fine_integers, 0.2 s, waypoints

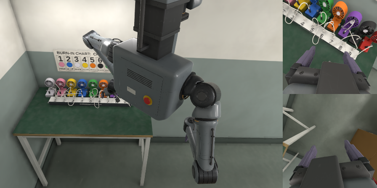R 220 -235 126, 0 0 -100, 0 -100 0, 94. L 146 451 178, 25 52 -82, 90 -43 0, 94. Base. Camera -625 -412 1133, 62 46 -63, 63 -77 7
21967,-23462,12619,-31414,5,-35,9400,14572,45143,17817,-23020,-14558,-7312,9400,0,0,0

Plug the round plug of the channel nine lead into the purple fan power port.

21885,-23460,12644,-31410,4,-17,9400,11894,43992,17468,-23275,-14260,-7391,9400,-6,8,-3
